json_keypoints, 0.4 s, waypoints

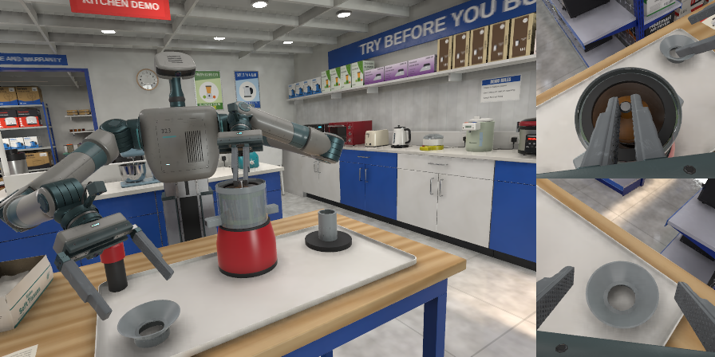R 815 -134 96, 55 53 -64, 69 -72 0, 128. L 612 120 241, 72 -22 -66, -29 -96 0, 15. Camera 1389 -41 390, -94 29 -19, 30 95 -7
{"right": {"points": [748.4, -197.5, 173.2, 763.7, -80.5, 96.1, 866.0, -187.4, 96.2]}, "left": {"points": [525.9, 145.7, 320.2, 607.1, 102.9, 241.0, 617.2, 136.4, 241.0]}}

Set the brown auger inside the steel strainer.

{"right": {"points": [748.4, -197.4, 173.2, 763.7, -80.4, 96.1, 866.0, -187.4, 96.2]}, "left": {"points": [526.5, 145.8, 309.8, 605.1, 94.0, 230.7, 620.7, 145.6, 230.8]}}
